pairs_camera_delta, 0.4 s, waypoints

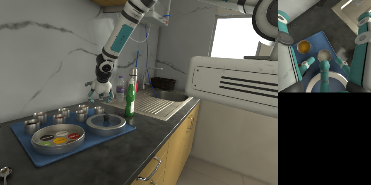R -221 37 903, -26 69 68, 74 59 -31, 104, tips 0 -118 127, 112 -36 130, 24 33 147, 12 -17 93, -39 -12 146. Base. Camera 1204, 9 -97 -22

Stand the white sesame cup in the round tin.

position x=-5 y=+45 z=+11 rotation rx=+0.2 ry=-0.2 rz=+0.2 grip=+1 thumb thumb_x=+0 thumb_y=+0 thumb_z=+1 index index_x=+0 index_y=+0 index_z=+0 middle middle_x=+0 middle_y=+0 middle_z=+0 ring ring_x=+0 ring_y=+0 ring_z=+1 little little_x=+0 little_y=+0 little_z=+0 | base forward=+0 left=+0 turn_left=+0.0
